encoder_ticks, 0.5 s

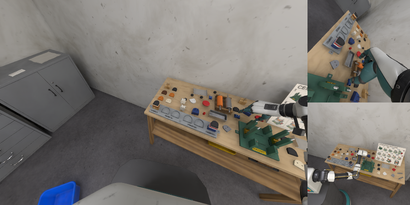R joints 26 53 83 83 -83 -74, 505 -467 182, 29 -7 -95, 39 92 6, 52, tips 15 1 125, 15 92 126, 6 44 74, -10 40 66, -21 39 60. Torso joints 388. Base. Camera 76 9 687, 64 13 -76, 19 -98 -1
2348,2646,2988,2998,1106,1202,52,15,1,125,15,92,126,6,44,74,-10,40,66,-21,39,60,388,0,0,2048

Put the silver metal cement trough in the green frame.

2279,2585,3080,2819,1238,1515,23,15,22,124,15,72,125,6,44,74,-10,40,66,-21,39,60,388,0,0,2048
